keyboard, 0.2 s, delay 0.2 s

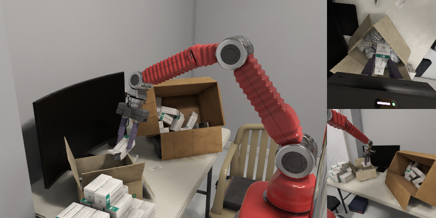R -161 550 1143, -26 94 -21, 87 13 -48, 41. Camera 1490, 0 32 95, 100 0 0

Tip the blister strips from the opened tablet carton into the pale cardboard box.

> a9 s7 i7 e1 l4 x3
